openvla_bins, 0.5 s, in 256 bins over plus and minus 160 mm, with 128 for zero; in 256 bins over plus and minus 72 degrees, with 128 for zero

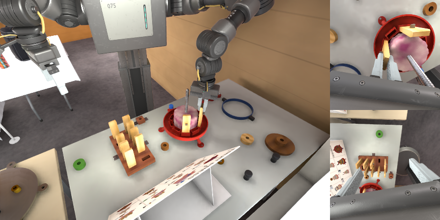R -354 -86 557, 3 76 65, -73 -43 53, 110. L 166 -9 772, 3 75 66, -93 -22 29, 11. Base. Camera 669, -3 -76 -65

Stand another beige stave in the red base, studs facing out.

128 128 128 128 128 128 255 129 135 135 128 128 128 0 128 128 128
